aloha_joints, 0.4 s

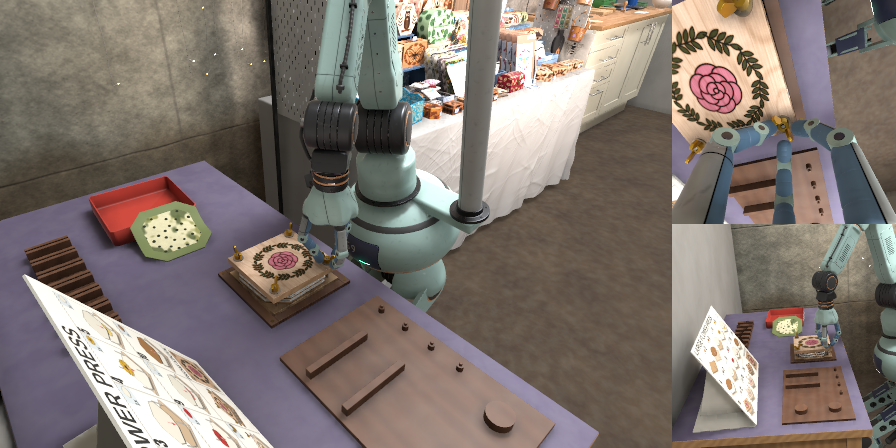R joints -31 -2 132 -9 40 -96, 264 162 67, 0 0 -100, -69 72 0, 19, tips 0 -18 147, 15 9 146, -15 9 146. Torso joints 149. Base. Camera 690 650 560, -56 -62 -54, -75 66 1
[-0.541, -0.029, 2.305, -0.165, 0.698, -1.676, 0.14, 0.000, -0.018, 0.147, 0.015, 0.009, 0.146, -0.015, 0.009, 0.146, 0.149, 0.000, 0.000, 0.000]

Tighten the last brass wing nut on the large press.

[-0.531, -0.021, 2.298, -0.163, 0.697, -1.292, 0.14, 0.000, -0.018, 0.147, 0.015, 0.009, 0.146, -0.015, 0.009, 0.146, 0.149, 0.000, 0.000, 0.000]
